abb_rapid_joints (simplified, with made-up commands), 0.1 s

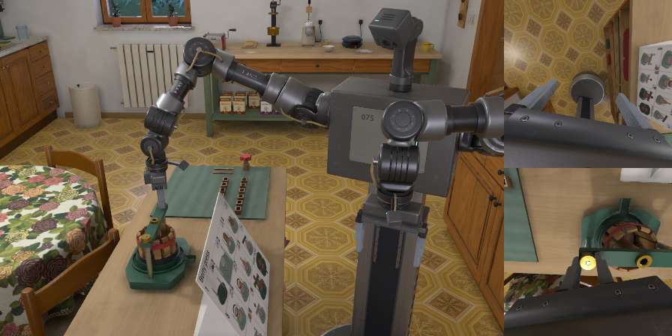R joints -26 121 -20 98 -38 21 -19, 354 -655 178, 0 0 -100, 77 64 0, 26. L joints 117 12 -105 90 -82 27 166, 538 108 339, 0 1 -100, 0 -100 -1, 110. Torso joints 803. Base. Camera 1411 263 932, -79 -44 -42, -47 88 -2
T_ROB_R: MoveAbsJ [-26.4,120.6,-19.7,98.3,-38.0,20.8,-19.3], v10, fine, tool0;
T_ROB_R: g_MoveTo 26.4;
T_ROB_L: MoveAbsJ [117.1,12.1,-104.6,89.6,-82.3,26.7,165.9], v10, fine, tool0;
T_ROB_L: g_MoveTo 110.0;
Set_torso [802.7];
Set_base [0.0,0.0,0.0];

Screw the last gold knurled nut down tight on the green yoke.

T_ROB_R: MoveAbsJ [-24.4,117.1,-16.4,97.4,-44.4,19.5,5.9], v150, fine, tool0;
T_ROB_R: g_MoveTo 17.4;
T_ROB_L: MoveAbsJ [117.1,12.1,-104.5,89.7,-82.3,26.6,166.0], v10, fine, tool0;
Set_base [0.0,0.1,0.0];
